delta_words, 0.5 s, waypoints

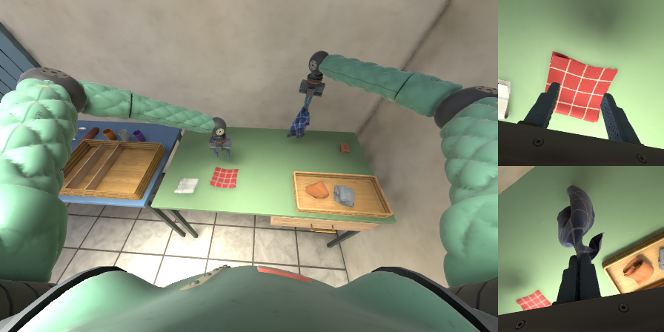R 308 513 798, 0 100 0, 93 -1 -37, 2. L -152 721 625, 0 100 0, 100 0 -5, 55. Base. Head 0 52. Camera 1665, 0 80 61, 100 0 0

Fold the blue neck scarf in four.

R left 61 down 13 away 18 cw 11 close 2 L right 0 B500500500 E501500
